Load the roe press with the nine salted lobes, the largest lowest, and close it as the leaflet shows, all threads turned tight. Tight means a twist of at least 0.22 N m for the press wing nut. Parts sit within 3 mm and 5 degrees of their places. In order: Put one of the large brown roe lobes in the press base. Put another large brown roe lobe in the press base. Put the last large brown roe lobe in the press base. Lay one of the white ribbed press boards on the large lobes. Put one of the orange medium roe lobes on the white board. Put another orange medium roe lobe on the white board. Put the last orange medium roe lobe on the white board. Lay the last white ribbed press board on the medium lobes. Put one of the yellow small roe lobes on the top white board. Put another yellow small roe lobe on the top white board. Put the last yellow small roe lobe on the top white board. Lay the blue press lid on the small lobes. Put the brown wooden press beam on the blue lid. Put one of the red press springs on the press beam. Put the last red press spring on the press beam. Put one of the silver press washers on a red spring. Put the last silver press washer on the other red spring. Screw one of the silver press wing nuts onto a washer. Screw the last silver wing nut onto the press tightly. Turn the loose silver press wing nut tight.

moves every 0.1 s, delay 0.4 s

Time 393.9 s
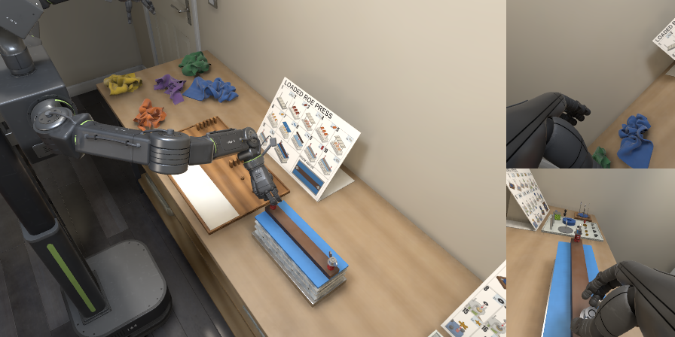C546 R518724442543590506515499401025t515520605i520558606m505557605r492533555l482533550e449653414 L391658613517598509413520454080t513510603i518411604m503410605r489410602l476412586e290641594

R493502494501486501500
R492503492500479501500t495503499
R493502492500476502500m501500500
R494501494500480502500t491505498
R496500495t493508498
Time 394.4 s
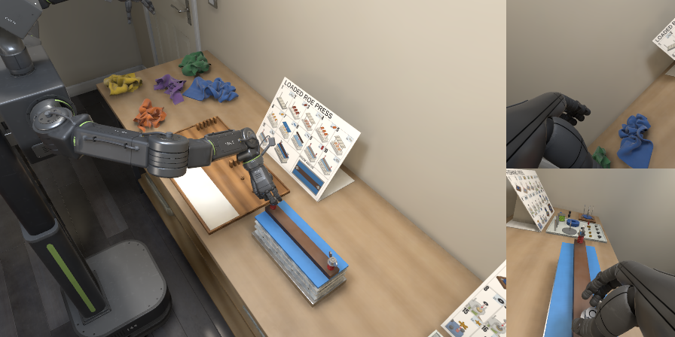C546 R518724443543590508519499402025t514520605i520558606m504558605r492533555l482533550e448654412 L391658613517598509413519454080t513510603i518411604m503410605r489410602l476412586e290641594

Rt499505499
Rt503499501
Rt504498501
Rm499499499
Rt502499500
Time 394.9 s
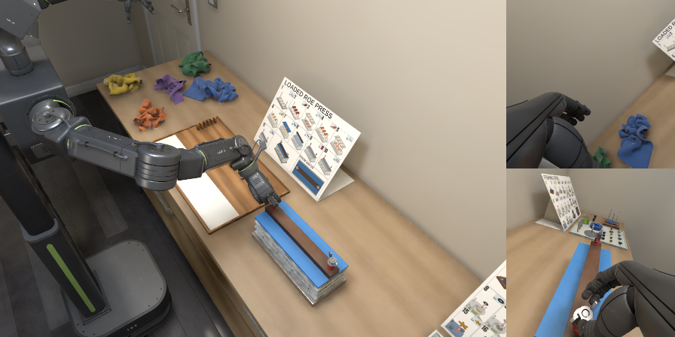C546 R516725441539590518542500409022t508523604i520558606m506558606r492533555l482533550e445654403 L390658613518598509413520454080t513510603i518411604m503410605r489410602l476412586e290641594

hold
R499499500m500498499
R498499501t501499500
Rt502500500
Rm500497500
